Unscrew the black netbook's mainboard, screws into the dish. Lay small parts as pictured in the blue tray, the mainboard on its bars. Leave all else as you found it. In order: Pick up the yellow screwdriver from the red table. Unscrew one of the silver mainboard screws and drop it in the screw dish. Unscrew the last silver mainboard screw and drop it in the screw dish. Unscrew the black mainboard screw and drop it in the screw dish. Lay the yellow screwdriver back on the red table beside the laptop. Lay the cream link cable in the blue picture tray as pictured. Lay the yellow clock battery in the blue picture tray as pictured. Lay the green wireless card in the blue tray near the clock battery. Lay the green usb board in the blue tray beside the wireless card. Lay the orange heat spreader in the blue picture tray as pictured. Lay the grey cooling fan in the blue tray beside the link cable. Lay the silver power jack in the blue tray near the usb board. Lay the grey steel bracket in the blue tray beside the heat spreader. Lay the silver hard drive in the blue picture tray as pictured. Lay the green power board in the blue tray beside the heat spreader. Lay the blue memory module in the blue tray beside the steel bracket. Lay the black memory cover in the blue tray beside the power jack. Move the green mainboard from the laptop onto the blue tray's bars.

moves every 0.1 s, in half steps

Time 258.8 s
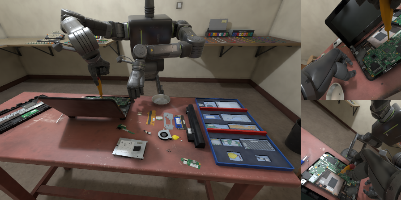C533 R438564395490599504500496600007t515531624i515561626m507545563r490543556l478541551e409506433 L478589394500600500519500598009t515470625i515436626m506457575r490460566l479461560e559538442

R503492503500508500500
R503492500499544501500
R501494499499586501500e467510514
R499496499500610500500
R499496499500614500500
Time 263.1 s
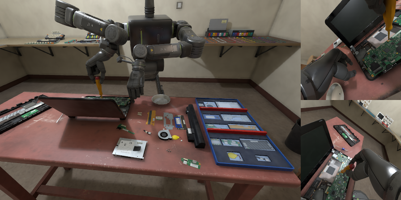C533 R437564395495599490401496510007t516530625i515561626m507545563r490543556l478541551e403497439 L478589394500600500519500598009t515470625i515436626m506457575r490460566l479461560e559538442

R501502501
hold
R501500501
hold
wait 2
Rt500510497
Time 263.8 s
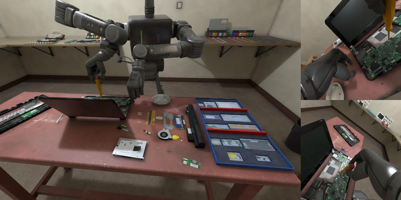C533 R437564395495599490401496510007t516531625i515561626m507545563r490543556l478541551e403498439 L478589394500600500519500598009t515470625i515436626m506457575r490460566l479461560e559538442

hold
hold
hold
hold
hold
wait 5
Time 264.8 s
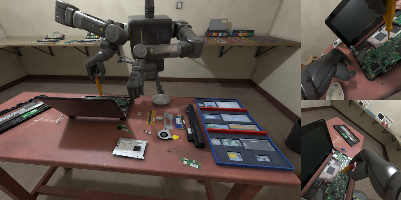C533 R437564395495599490401496510007t515531624i515561626m507545563r490543556l478541551e403498439 L478589394500600500519500598009t515470625i515436626m506457575r490460566l479461560e559538442

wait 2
R500500503500494500500
R500500503500456500500e477492519
R497500503500414500500
R494500503500390500500
R496502501499386499500e410522573
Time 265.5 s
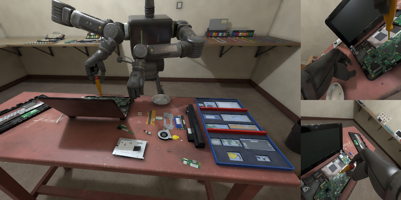C533 R436564395501599489407497463007t515531624i515561626m507545563r490543556l478541551e393497446 L478589394500600500519500598009t515470625i515436626m506457575r490460566l479461560e559538442

R497502500499384499500e404548585
R500500500500384500500
R499502499499388501500
R499502499497392500500
R499500499499400499500
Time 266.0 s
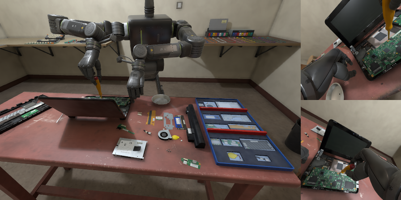C533 R436564395510599495479497402007t515531624i515561626m507545563r490543556l478541551e372510468 L478589394500600500519500598009t515470625i515436626m506457575r490460566l479461560e559538442

R501502499500408500500
R503502497500414500500
R501502499499416499500
R501502499500420497500
R501500499500420497500
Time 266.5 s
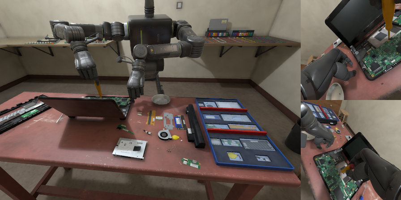C533 R436564394511599503551497414007t515531624i515561626m507545563r490543556l478541551e369515474 L478589394500600500519500598009t515470625i515436626m506457575r490460566l479461560e559538442

R503500497500414500500e515508464 Le497502500
R504500499499410499500e524520450
R506500500500400497500
R507500502501392499500
R508500500500386500500
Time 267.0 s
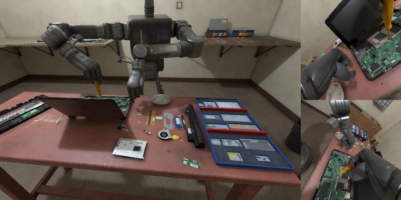C533 R436564394506599510598497478007t515531624i515561626m507545563r490543556l478541551e376517460 L478589394500600500519500598009t515470625i515436626m506457575r490460566l479461560e559538442

R510500502500384500500
R508500503500384500500e585498409
R508500506500384500500e591488415
R507500507500384500500e590484427
R505500506501384501500e585486442
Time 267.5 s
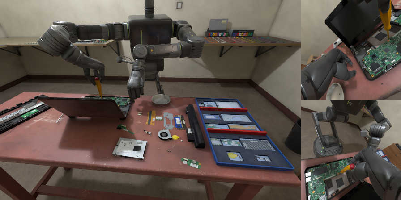C533 R438564394495599509570497571007t515531624i515561626m507545563r490543556l478541551e396516439 L478589394500600500519500598009t515470625i515436626m506457575r490460566l479461560e559538442

R505500506501390501500e579464456
R504500507501398501500e570442470
R501500507501416501500e551446485
R500500506501450501500
hold
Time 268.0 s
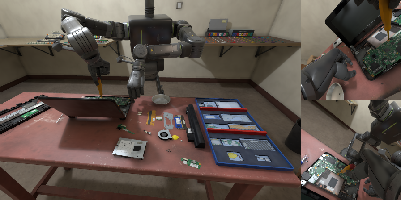C533 R438564395489599504501496600007t515531624i515561626m507545563r490543556l478541551e410506433 L478589394500600500519500598009t515470625i515436626m506457575r490460566l479461560e559538442

hold
hold
hold
hold
hold
hold
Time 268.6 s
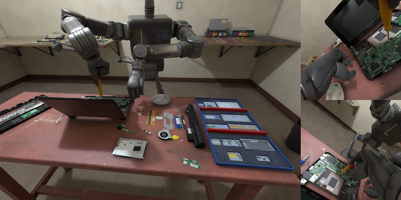C533 R438564395489599504500496600007t515531624i515561626m507545563r490543556l478541551e410506433 L478589394500600500519500598009t515470625i515436626m506457575r490460566l479461560e559538442

hold
hold
hold
hold
hold
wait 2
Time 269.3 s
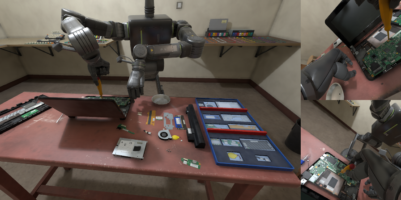C533 R438564395489599504500496600007t515531624i515561626m507545563r490543556l478541551e410506433 L478589394500600500519500598009t515470625i515436626m506457575r490460566l479461560e559538442

R503494503e504492502
R501490501500508500500e507488499
R503490500499544501500e493496504
R501494499499586501500e467510514
R499496499500608500500
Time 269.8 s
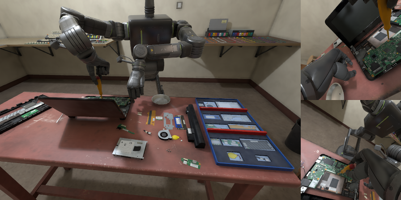C533 R438563394490599506529497596007t515531624i515561626m507545563r490543556l478541551e408504434 L478589393500600500519500598009t515470625i515436626m506457575r490460566l479461560e559538442

R496498498500614500500
R497498500499614499500
R497496500499616499500e406526566
R496494501499614499500
R496496501500614500500
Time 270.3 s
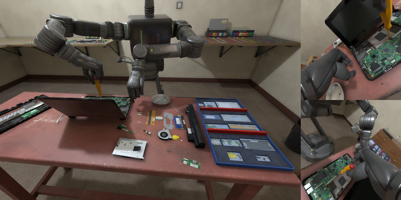C533 R437564394500599512596497527007t515531624i515561626m507545563r490543556l478541551e386510449 L478589394500600500519500598009t515470625i515436626m506457575r490460566l479461560e559538442

R497496503499614499500e422510592
R498496504499612499500
R497496506497604500500
R500498506499594501500
R501496504500586500500
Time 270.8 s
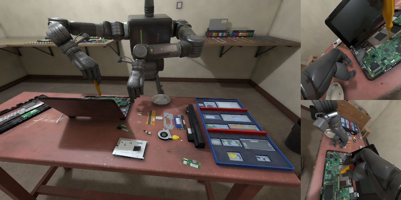C533 R436564394509599507579497439007t515531624i515561626m507545563r490543556l478541551e371512469 L478589394500600500519500598009t515470625i515436626m506457575r490460566l479461560e559538442

R501496504500582500500
R500498506500580500500
R501498507500580500500e494514508
R500496506500584500500
R500496503499588501500e509502475 Le496504498
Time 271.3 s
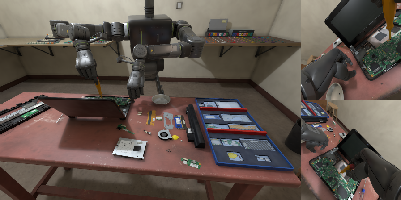C533 R436564395511599500520498402007t515531624i515561626m507545563r490543556l478541551e369515474 L478589394500600500519500598009t515470625i515436626m506457575r490460566l479461560e559539442

R503494503499596501500
R503498506500604500500
R504496504499610501500
R506496503500612503500e577454401
R506498503501614501500
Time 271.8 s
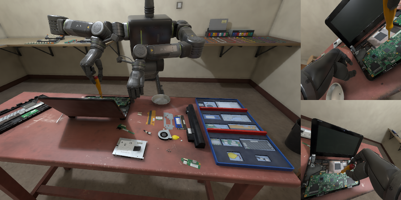C533 R436563395507599490436497424007t515531624i515561626m507545563r490543556l478541551e380508456 L478589394500600500519500598009t515470625i515436626m506457575r490460566l479461560e559538442

R505498506501616501500e591466410
R507500507501616501500e599452424 Le496500498
R507498504503614503500e601438441
R506494503501582501500e573454464
R504494502501540501500
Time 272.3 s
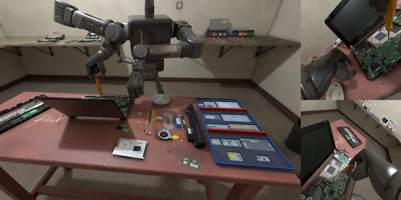C533 R437564395496599489400496506007t515531624i515561626m507545563r490543556l478541551e402497440 L478589393500600500519500598009t515470625i515436626m506457575r490460566l479461560e559538442

hold
hold
R501496501
hold
hold
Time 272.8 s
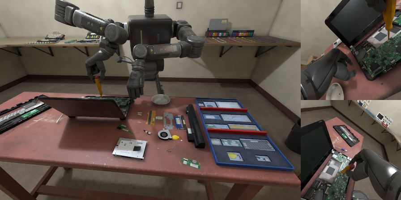C533 R437563395495599490401496511007t515531624i515561626m507545563r490543556l478541551e403496439 L478589394500600500519500598009t515470625i515436626m506457575r490460566l479461560e559538442

hold
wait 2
R500498500
R500502500
R500506503
hold
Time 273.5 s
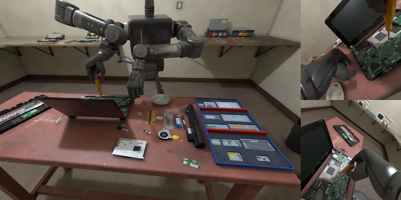C533 R437564395495599490401496510007t515531624i515561626m507545563r490543556l478541551e403497439 L478589394500600500519500598009t515470625i515436626m506457575r490460566l479461560e559538442

R503500503
hold
R501500501
hold
hold
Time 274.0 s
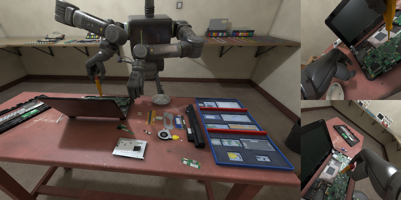C533 R437564395495599490401496510007t515531624i515561626m507545563r490543556l478541551e403497439 L478589394500600500519500598009t515470625i515436626m506457575r490460566l479461560e559538442

hold
hold
hold
hold
hold
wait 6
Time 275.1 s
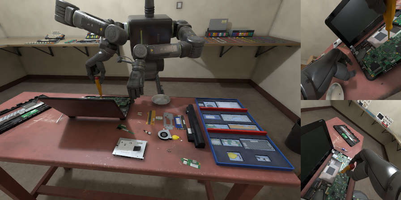C533 R437564395495599490401496510007t515531624i515561626m507545563r490543556l478541551e403497439 L478589394500600500519500598009t515470625i515436626m506457575r490460566l479461560e559538442

hold
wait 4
R499500501500456500500
R497500500499412499500e442496543
R496500501499388499500
R497500503500384500500
